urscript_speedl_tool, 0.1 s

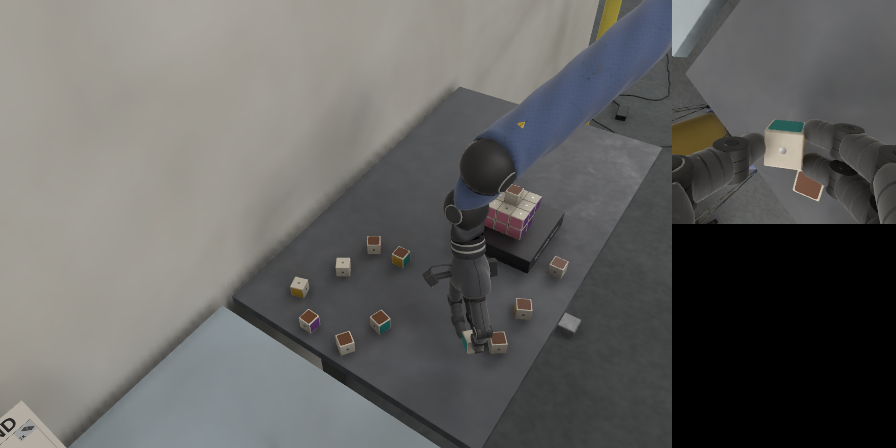R 186 932 639, 7 94 -34, -13 34 93, 28, tips 0 -26 176, 15 25 178, -15 25 178. Base. Camera 1013, -6 70 72, 100 8 0

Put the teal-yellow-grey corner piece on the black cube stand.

speedl(in_tool([-0.010, 0.096, -0.152, 0.60, 0.08, 1.42]), a=5)
rq_move(233)
set_thumb([0.000, 0.000, 0.000])
set_index([0.000, 0.000, 0.000])
set_middle([0.000, 0.000, 0.000])
set_base([0.000, 0.000, 0.01])
